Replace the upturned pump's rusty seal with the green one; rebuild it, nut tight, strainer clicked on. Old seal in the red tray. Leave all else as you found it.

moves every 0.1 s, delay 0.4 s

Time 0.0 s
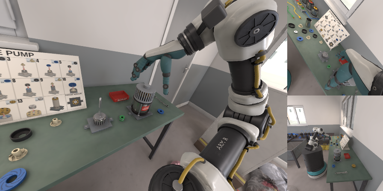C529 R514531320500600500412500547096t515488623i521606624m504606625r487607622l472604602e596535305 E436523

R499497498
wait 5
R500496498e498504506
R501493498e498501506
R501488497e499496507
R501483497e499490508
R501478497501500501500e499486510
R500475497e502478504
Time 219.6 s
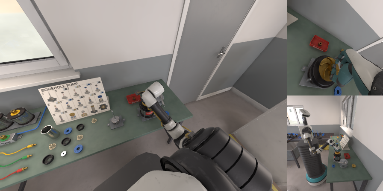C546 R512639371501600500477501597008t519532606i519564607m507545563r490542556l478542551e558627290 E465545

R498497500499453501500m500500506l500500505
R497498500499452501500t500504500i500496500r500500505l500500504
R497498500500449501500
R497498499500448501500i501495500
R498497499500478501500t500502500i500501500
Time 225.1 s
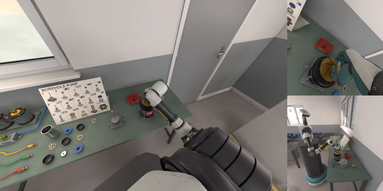C546 R511638371500600500486500599001t519536606i520560607m507545563r490542556l478542551e550630288 E465545

R502500501500452500500
R502498500501447500500t500498500i500501500
R499497499501447501500
R497497498500448501500t500499499m500500501
R496498498499448501500t499499500i498501501m500499505r500499504l500500503
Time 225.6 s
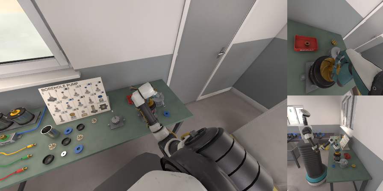C546 R512639370501600499516501599007t518532606i521563607m507545563r491541557l478542551e545631287 E465545

R496498499499450501500m500500506l500499504
R497497500500451502500t499499501m500500506
R497497501500453502500m500499505r499500502
R497498501500452501500t500499500i499500500r499500502l500500502
R497498500500451501500t500505500i499495500m499500504r500500505l501498504
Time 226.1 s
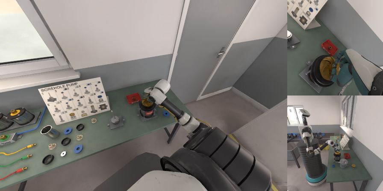C546 R511639370501600500439501579008t518531606i520564607m507544565r491541558l478541552e575616294 E465545

R497498499500448501500i500495500r500500504
R497497499500455501500i500495500
R498498499500491500500i500500499l500500501
R501498499500530499500t500497499i500499499
R503498498500549499500t500505496i501493496m500500498r500500499l500501499
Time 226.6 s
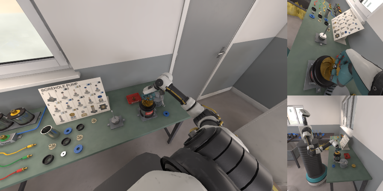C546 R511639371501600500400501507008t517531606i518563608m507543573r490540563l478540557e576606306 E465545

R502498497500550500500t502512493i503486493m500500497r500500497l501500497
R501498498501549500500t502516491i504482489m500500497l501500497
R500499499501548500500t502514492i503481488m500500497r500500497l501500497
R500499498501548500500t502515492i502480488m500500497r500500497
R500499498500550500500m500500497r500500497l500500498
